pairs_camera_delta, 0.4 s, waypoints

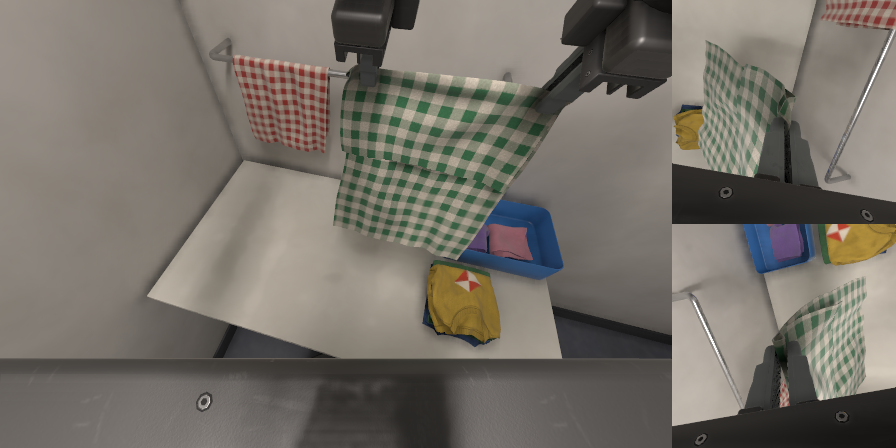R 254 -150 292, 11 18 98, -25 96 -14, 9. L 44 -199 326, 12 17 98, 25 -96 14, 3. Base. Head 0 56. Camera 759, 0 -56 -83

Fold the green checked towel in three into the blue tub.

R: position x=+0 y=-1 z=+2 rotation rx=-0.1 ry=+0.0 rz=+0.0 grip=-4 | L: position x=+0 y=-1 z=+2 rotation rx=-0.1 ry=+0.0 rz=+0.0 grip=+2 | base forward=+0 left=+0 turn_left=+0.0
